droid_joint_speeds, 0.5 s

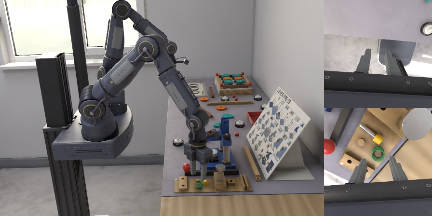R joints -4 48 -34 96 10 35 -67, 471 -343 69, 0 0 -100, 64 -77 0, 46. L joints -53 24 -71 118 4 49 -18, 367 275 227, 0 0 -100, 0 -100 0, 28. Torso joints 579. Base. Camera 406 -1514 772, -5 94 -34, 100 3 -5

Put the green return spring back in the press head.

[0.05, 0.08, 0.04, -0.03, 0.02, -0.06, -0.01, 0.58, 0.00, 0.00, 0.00, 0.00, 0.00, 0.00, 0.00, 0.75, 0.000, 0.000, 0.000, 0.000]
